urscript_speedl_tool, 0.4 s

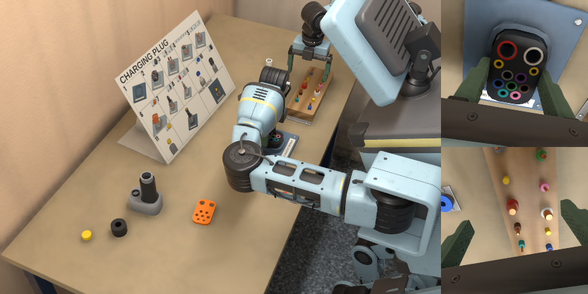R 290 997 1328, 1 100 -1, 92 -1 -40, 110. L 147 1047 1081, 0 100 -1, 41 1 91, 59. Base. Camera 1091, 0 71 70, 100 0 0

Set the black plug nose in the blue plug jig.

speedl(in_tool([-0.009, -0.007, 0.001, 0.00, 0.04, 0.02]), a=5) # right
rq_move(0) # right
speedl(in_tool([0.000, 0.000, 0.000, 0.00, 0.00, 0.00]), a=5) # left
rq_move(142) # left
set_base([0.000, 0.000, 0.000])
